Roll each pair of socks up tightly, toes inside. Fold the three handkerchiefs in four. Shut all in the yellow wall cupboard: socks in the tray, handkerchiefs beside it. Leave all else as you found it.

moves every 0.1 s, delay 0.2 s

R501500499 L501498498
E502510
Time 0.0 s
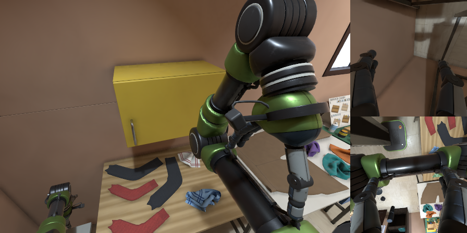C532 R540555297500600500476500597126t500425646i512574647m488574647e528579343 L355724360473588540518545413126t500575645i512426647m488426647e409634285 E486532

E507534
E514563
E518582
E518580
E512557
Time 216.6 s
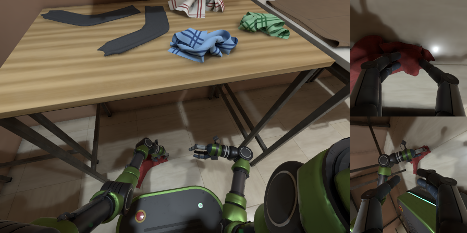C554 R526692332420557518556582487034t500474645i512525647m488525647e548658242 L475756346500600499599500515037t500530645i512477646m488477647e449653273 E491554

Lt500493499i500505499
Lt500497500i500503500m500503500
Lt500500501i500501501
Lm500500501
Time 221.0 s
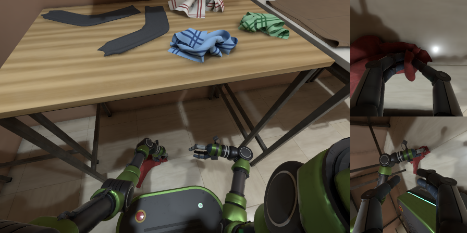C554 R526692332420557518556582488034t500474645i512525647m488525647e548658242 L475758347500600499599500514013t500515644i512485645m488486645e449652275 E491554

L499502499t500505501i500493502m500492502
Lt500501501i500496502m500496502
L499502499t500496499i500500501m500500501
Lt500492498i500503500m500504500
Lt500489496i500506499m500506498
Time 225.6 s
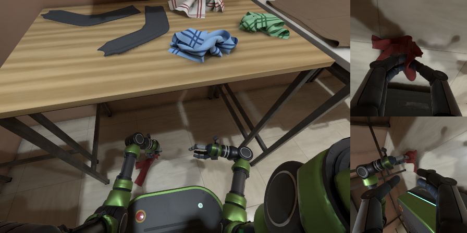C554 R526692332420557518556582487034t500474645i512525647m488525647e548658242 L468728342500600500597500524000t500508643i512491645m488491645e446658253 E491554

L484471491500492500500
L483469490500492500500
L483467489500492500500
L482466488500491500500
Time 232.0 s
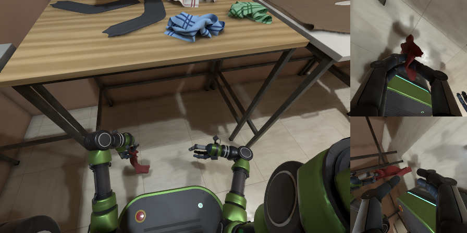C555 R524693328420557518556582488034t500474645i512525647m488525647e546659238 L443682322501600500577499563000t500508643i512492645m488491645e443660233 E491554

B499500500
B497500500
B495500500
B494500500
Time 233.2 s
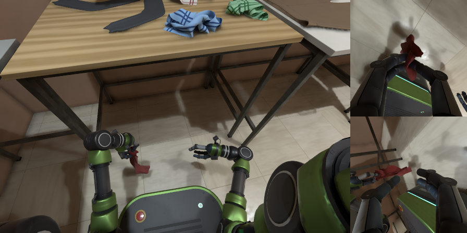C555 R525689327420557518556582488034t500474645i512525647m488525647e546655238 L444679321501600500577499563000t500508643i512492645m488491645e444656232 E491554

B490500500
B491500500
B493500500
B494500500
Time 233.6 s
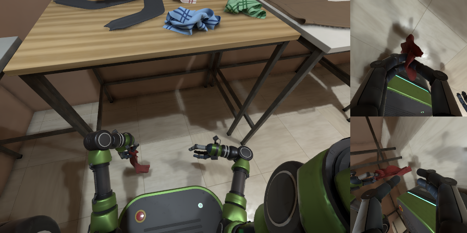C555 R525692320420557519556582487034t500474645i512525647m488525647e546658230 L444682315501600500578499563000t500508643i512492645m488491645e443659226 E491554

B495500500
hold
B499500500
B494500500
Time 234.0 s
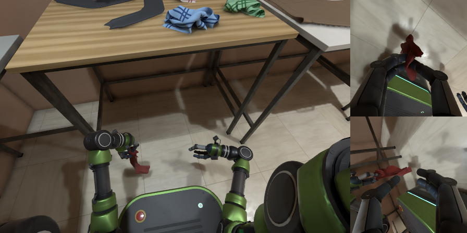C554 R524690329420557518556582488034t500474645i512525647m488525647e546656240 L444680323501600500577499564000t500508643i512492645m488491645e444657234 E491554

B486500500
B482500500
B487500500
hold
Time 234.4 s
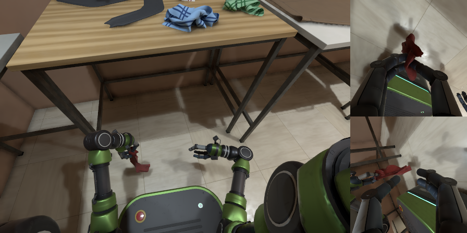C554 R525690328420557518556582488034t500474645i512525647m488525647e546656239 L444679322501600500577499564000t500508643i512492645m488491645e444657233 E491554

hold
hold
hold
hold
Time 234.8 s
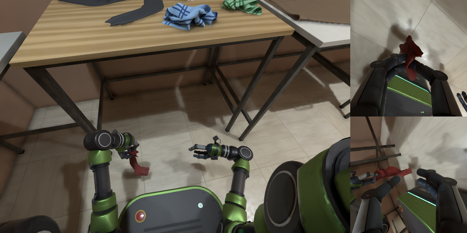C554 R524691329420557518556582487034t500474645i512525647m488525647e546657239 L444680324501600500578499563000t500508643i512492645m488491645e443658234 E491554

hold
R500498500 L500498500
R500495500e500496500 L500495500e500496500
R500492500e500492500 L500491500e500492500
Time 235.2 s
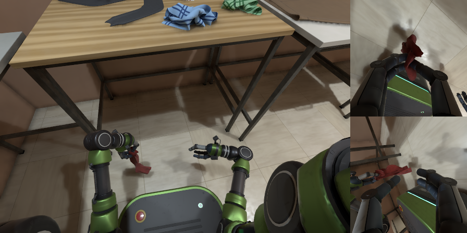C554 R524691329420557518556582487034t500474645i512525647m488525647e546657239 L444680324501600500578499563000t500508643i512492645m488491645e443658234 E491554

R500487499e500487500 L500487499e500487499
R500484499e500483500 L500484499e500483499
R500479499e500479500 L500480499e500479499
R500475500e500476500 L500475500e500476500
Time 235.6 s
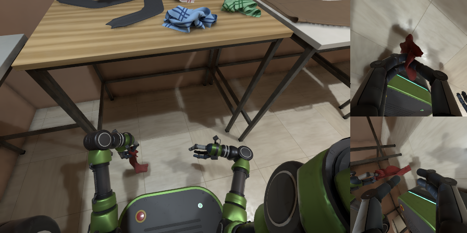C554 R524689329420557518556582488034t500474645i512525647m488525647e546656239 L444679323501600500578499563000t500508643i512492645m488491645e443658234 E491554

R500471500e500474500 L500471500e500474501
R500468500e500473499 L500467500e500473502
R500467500e500472499 L500467499e500473502
R500468500e500472499 L500468499e500473502
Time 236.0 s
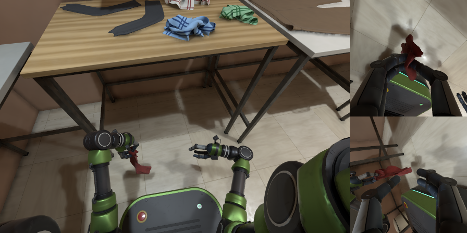C554 R525688329420557519556582487034t500474645i512525647m488525647e546656239 L444677324501600500578499563000t500508643i512492645m488491645e443657235 E491554

R500471499e500473500 L500471499e500473501
R500472499e500473500 L500473500e500473500
R500473499e500473500 L500473500e500473500
R500472500e500473500 L500472500e500473500
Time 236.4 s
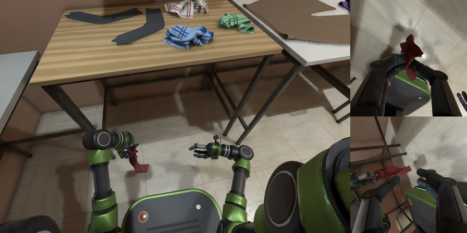C555 R522686328420557517556582488034t500474645i512525647m488525647e545655238 L442676321501600500577499564000t500508643i512492645m488491645e442657233 E491554

R500473500e500473500 L500473499e500473500
R500473500e500473500 L500472499e500473500
R500473499e500473500 L500473499e500473499
R500472499e500473500 L500472500e500473500
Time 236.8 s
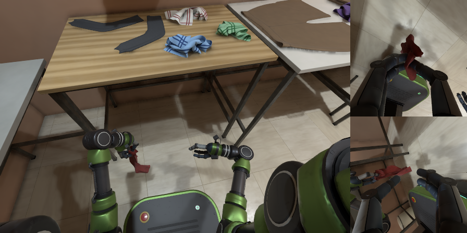C555 R526687326420557518556582487034t500474645i512525647m488525647e547656236 L445676321501600500578499563000t500508643i512492645m488491645e445657232 E491554

R500472499e500473500 L500473500e500473500
R500473500e500473500 L500473500e500473500
R500474500e500473500 L500473499e500473499
R500474500e500473500 L500473499e500473499
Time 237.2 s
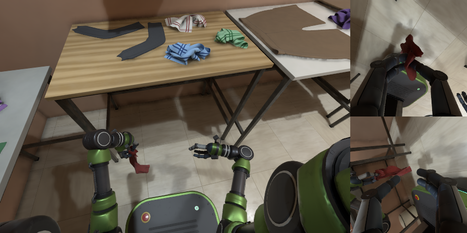C554 R523687329420557518556582488034t500474645i512525647m488525647e545655239 L442676323501600500577499563000t500508643i512492645m488491645e442657234 E491554

R500472499e500473500 L500472499e500473500
R500471499e500473500 L500472499e500473500
R500472499e500473500 L500472499e500473500
R500473500e500473500 L500473500e500473500
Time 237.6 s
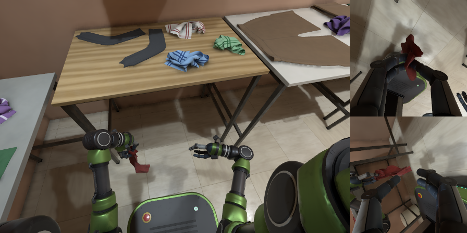C554 R525683329420557518556582488034t500474645i512525647m488525647e547652239 L445672323501600500577499563000t500508643i512492645m488491645e444653234 E491554

R500474500e500473500 L500473500e500473500
R500472500e500473500 L500472500e500473500
R500472499e500473500 L500472499e500473500
R500472499e500473500 L500473499e500473500
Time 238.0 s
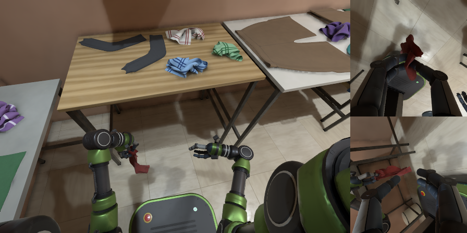C555 R525688329420557518556582488034t500474645i512525647m488525647e547657238 L445678323501600500577499564000t500508643i512492645m488491645e445658234 E491554

R500472499e500473500 L500472499e500473500
R500473499e500473500 L500473499e500473500
R500472499e500473500 L500472499e500473500
R500474499e500473500 L500474499e500473499
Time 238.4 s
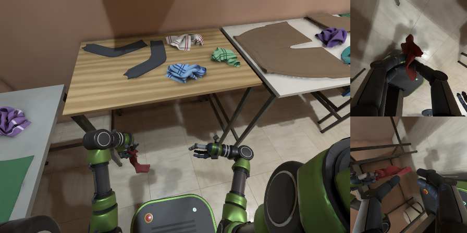C555 R524689328420557518556582488034t500474645i512525647m488525647e546658238 L443678322501600500577499564000t500508643i512492645m488491645e443659233 E491554

R500473500e500473500 L500473499e500473500
R500473500e500473501 L500473499e500473500
R500472500e500473500 L500472500e500473501
R500473499e500473500 L500472500e500473500
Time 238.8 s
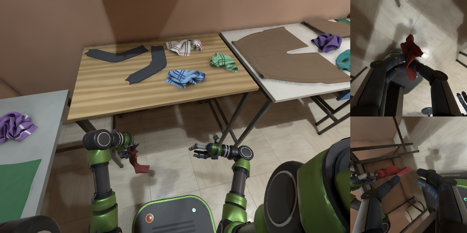C555 R526688328420557518556582487034t500474645i512525647m488525647e548656238 L446677323501600500578499563000t500508643i512492645m488491645e445658234 E491554

R500473499e500473500 L500473500e500473500
R500472499e500473500 L500472499e500473500
R501472499e500473500 L500472499e500473500
R501472499e500473500 L501472499e500473500
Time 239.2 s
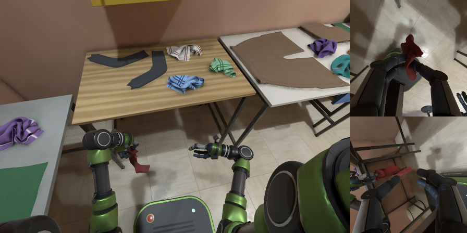C554 R524688328420557519556582487034t500474645i512525647m488525647e545657237 L443677323501600500578499563000t500508643i512492645m488491645e442658234 E491554

R500473499e500473500 L501473499e500473500
R500474499e500473500 L500474499e500473499
R500476500e500473501 L500476499e500473498
R500480499e501474501 L500480499e500474497
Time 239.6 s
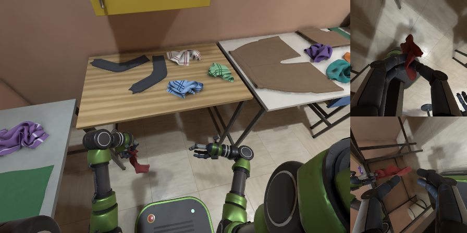C555 R523688329420557518556582487034t500474645i512525647m488525647e545657239 L443678324501600500578499563000t500508643i512492645m488491645e442658235 E491554

R500484500e500479501 L500484499e500479498
R500488499e500486500 L500488499e500486499
R500492499 Le500493500
hold
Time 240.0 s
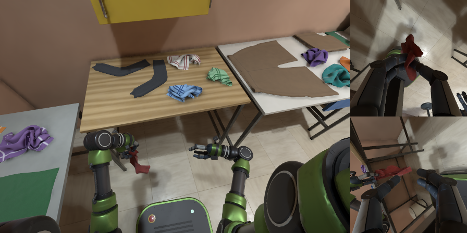C554 R520692328420557518556582487034t500474645i512525647m488525647e541659238 L439682322501600500578500563000t500508643i512492645m488491645e438660233 E491554

hold
hold
hold
L500498499
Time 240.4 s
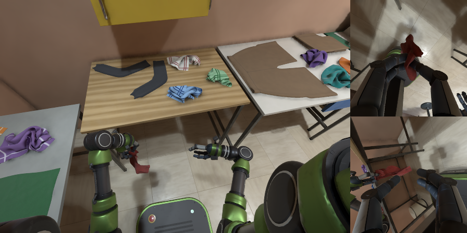C554 R520693328420557518556582487034t500474645i512525647m488525647e541659237 L439682322501600500578499563000t500508643i512492645m488491645e438660233 E491554

R500496500e500497500 L500495499e500496500
R500491500e500492500 L500491499e500492500
R500484500e500485500 L500485499e500485500
R500479499e500479500 L500479499e500479500
R500473499e500475500 L500473499e500475501
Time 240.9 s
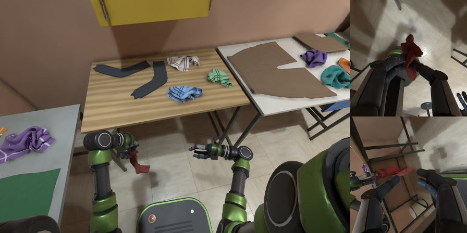C554 R531688328420557517556582488034t500474645i512525647m488525647e553655238 L450677322501600500577499564000t500508643i512492645m488491645e451656232 E491554

R500468499e500473499 L500468499e500473503
R500467499e500473499 L500467500e500473503
R500468499e500473499 L500468500e500473503
R500470499e500473500 L500470499e500473501
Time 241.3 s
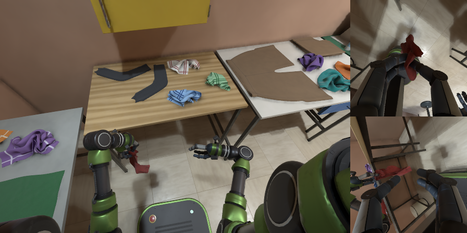C554 R526686330420557519556582487034t500474645i512525647m488525647e547654239 L445675324501600500578499563000t500508643i512492645m488491645e444655235 E491554

R500473499e500473500 L500473499e500473500
R500473499e500473500 L500473499e500473500
R500472499e500473500 L500472499e500473500
R500473499e500473500 L500472499e500473500
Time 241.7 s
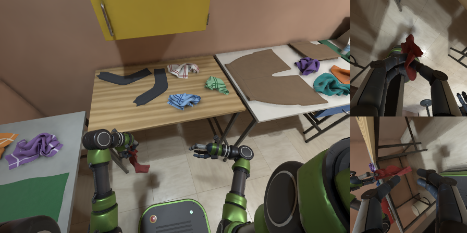C555 R527685327420557518556582488034t500474645i512525647m488525647e549654236 L446674321501600500577499563000t500508643i512492645m488491645e446655232 E491554

R500472499e500473500 L500472499e500473500
R500473499e500473500 L500473499e500473500
R500472499e500473500 L500472499e500473500
R500473499e500473500 L500473499e500473499
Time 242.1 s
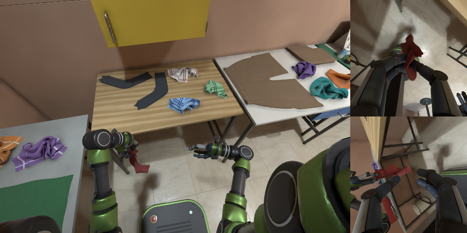C554 R526686328420557519556582487034t500474645i512525647m488525647e547654237 L445675323501600500578499563000t500508643i512492645m488491645e444656234 E491554

R500472499e500473500 L500472499e500473500
R500472499e500473500 L500472499e500473500
R500472499e500473500 L500472499e500473500
R500473499e500473500 L500473499e500473499
